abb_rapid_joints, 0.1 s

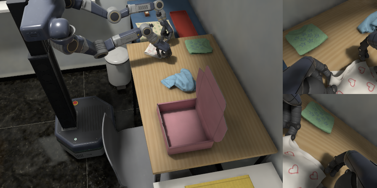R joints -44 50 40 62 -47 -68 24, 634 -38 888, 0 -3 -100, 97 -25 1, 29, tips 15 25 124, 23 69 126, 6 69 125, -10 40 66, -21 39 60. L joints -3 66 20 24 15 -78 -22, 668 93 899, -37 -34 -87, -89 41 21, 0, tips 18 -41 124, 22 -55 123, 6 -36 72, -10 -40 66, -21 -40 59. Torso joints 603. Base. Camera 296 -1223 1996, 10 62 -78, 98 -17 -1
T_ROB_R: MoveAbsJ [-44.0,49.6,40.5,62.0,-46.6,-67.7,23.9], vmax, fine, tool0;
T_ROB_R: g_MoveTo 29.0;
T_ROB_R: Set_thumb [15.1,24.7,124.4];
T_ROB_R: Set_index [23.3,68.7,125.5];
T_ROB_R: Set_middle [6.2,68.8,125.2];
T_ROB_R: Set_ring [-9.7,40.0,66.2];
T_ROB_R: Set_little [-21.2,39.0,60.0];
T_ROB_L: MoveAbsJ [-3.1,66.0,20.4,24.3,15.1,-77.9,-22.3], vmax, fine, tool0;
T_ROB_L: g_MoveTo 0.0;
T_ROB_L: Set_thumb [17.7,-40.7,123.5];
T_ROB_L: Set_index [22.1,-54.9,122.6];
T_ROB_L: Set_middle [5.5,-35.9,71.9];
T_ROB_L: Set_ring [-10.0,-40.1,65.8];
T_ROB_L: Set_little [-21.2,-39.5,59.0];
Set_torso [602.7];
Set_base [0.0,0.0,0.0];

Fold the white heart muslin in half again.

T_ROB_R: MoveAbsJ [-43.8,49.4,40.4,62.1,-45.6,-67.3,22.5], vmax, fine, tool0;
T_ROB_R: g_MoveTo 28.8;
T_ROB_R: Set_thumb [15.4,25.1,124.5];
T_ROB_R: Set_index [23.4,69.4,125.3];
T_ROB_R: Set_middle [5.9,68.3,124.8];
T_ROB_R: Set_ring [-9.8,40.0,66.5];
T_ROB_R: Set_little [-21.1,39.0,60.1];
T_ROB_L: MoveAbsJ [-3.0,66.1,20.4,24.2,15.1,-77.9,-22.3], vmax, fine, tool0;
T_ROB_L: Set_thumb [19.2,-50.5,120.2];
T_ROB_L: Set_index [19.9,-42.0,116.0];
T_ROB_L: Set_middle [5.6,-35.1,72.7];
T_ROB_L: Set_ring [-10.1,-40.0,65.8];
T_ROB_L: Set_little [-21.3,-39.6,58.2];
Set_base [0.2,0.0,0.0];
